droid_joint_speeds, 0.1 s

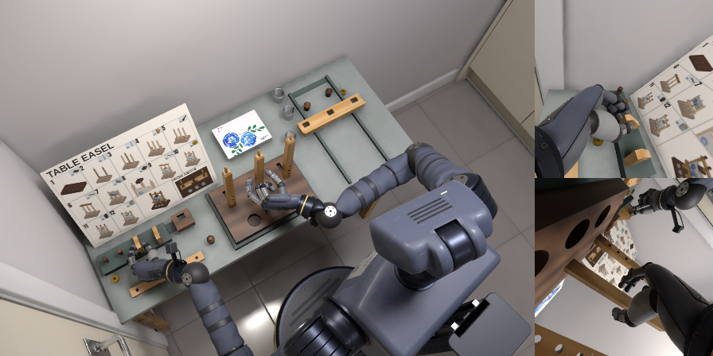R joints 32 31 -82 116 -53 -57 -2, 497 -10 154, 98 -21 0, 21 98 -2, 38, tips 15 20 125, 24 73 125, 6 73 126, -10 40 65, -22 39 58. L joints 2 25 -10 101 -25 -53 127, 594 368 67, 83 -18 -53, -21 -98 0, 7, tips 15 -35 124, 23 -57 125, 5 -56 125, -10 -43 56, -22 -42 51. Torso joints 674. Base. Camera 105 339 1405, 28 -27 -92, -67 -74 1

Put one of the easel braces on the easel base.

[0.00, -0.01, 0.00, 0.00, 0.00, 0.00, -0.01, 0.60, 0.000, 0.000, 0.000, 0.000, 0.000, 0.000, 0.000, 0.000, 0.000, 0.000, 0.000, 0.000, 0.000, 0.000, 0.000, -0.09, 0.16, 0.11, 0.46, 0.35, -0.17, -0.22, 1.00, 0.000, 0.000, 0.000, 0.000, 0.000, 0.000, 0.000, 0.000, 0.000, 0.000, 0.000, 0.000, 0.000, 0.000, 0.000, 0.000, 0.000, 0.000, 0.00]
